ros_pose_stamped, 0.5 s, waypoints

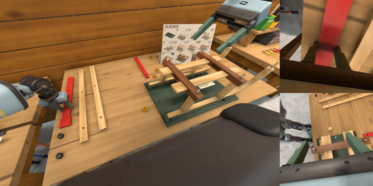R 431 -356 370, -1 71 -71, 100 1 0, 96. L 602 293 12, 0 0 -100, 1 -100 0, 42. Base. Head -20 52. Camera 195 -26 514, 58 -21 -79, -34 -94 0
right_pose: {position: {x: 0.4305, y: -0.3557, z: 0.3703}, orientation: {x: -0.652, y: -0.655, z: -0.268, w: 0.272}}
right_gripper: {position: 0.0956}
left_pose: {position: {x: 0.6024, y: 0.2931, z: 0.0123}, orientation: {x: 1.000, y: 0.003, z: 0.000, w: 0.002}}
left_gripper: {position: 0.0418}
base: {forward: 0.0000, left: 0.0000, turn_left: 0.000}
head: {pan: -0.348, tilt: 0.908}

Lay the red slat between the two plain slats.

left_pose: {position: {x: 0.6003, y: 0.2924, z: 0.0201}, orientation: {x: 1.000, y: -0.003, z: 0.000, w: 0.002}}
left_gripper: {position: 0.0317}
